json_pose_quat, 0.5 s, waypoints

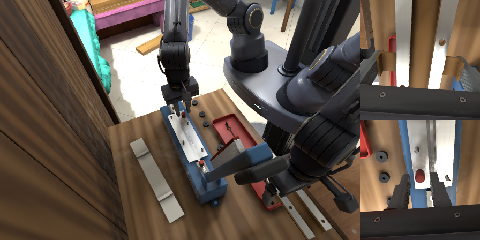R 457 -16 110, 0 0 -100, 99 -13 0, 28. L 377 373 124, 0 0 -100, 99 -13 0, 103. Base. Camera 658 457 666, -24 -60 -76, -88 47 -10
{"right": {"position": [0.457, -0.016, 0.110], "rotation": [0.001, -0.752, -0.659, 0.001], "gripper": 0.028}, "left": {"position": [0.377, 0.373, 0.124], "rotation": [0.000, 0.752, 0.659, -0.001], "gripper": 0.103}, "base": [0.000, 0.000, 0.000]}

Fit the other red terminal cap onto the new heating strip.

{"right": {"position": [0.458, -0.016, 0.097]}, "left": {"position": [0.377, 0.373, 0.125], "rotation": [0.000, 0.752, 0.659, 0.000], "gripper": 0.093}}
